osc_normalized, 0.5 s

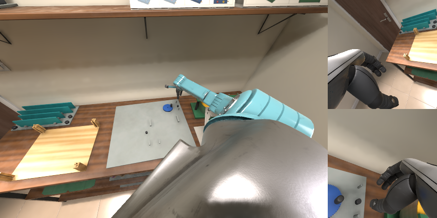R 419 -629 139, -1 0 -100, 38 -92 0, 33, tips 15 23 124, 24 71 125, 6 71 126. L 411 401 464, 0 0 -100, -97 -26 0, 60, tips 15 -9 125, 23 -84 126, 7 -85 126. Base. Head -49 48. Camera 74 -59 703, 45 -51 -74, -75 -66 0

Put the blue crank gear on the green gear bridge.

[0.195, 0.238, -0.263, -0.001, 0.001, -0.017, 0.31, 0.000, 0.000, 0.000, 0.000, 0.000, 0.000, 0.000, 0.000, 0.000, 0.000, 0.000, 0.000, 0.000, 0.000, 0.000, -0.25, 0.000, 0.000, 0.000, 0.000, 0.000, 0.000, 0.000, 0.000, 0.000, 0.000, 0.000, 0.000, 0.000, 0.000]
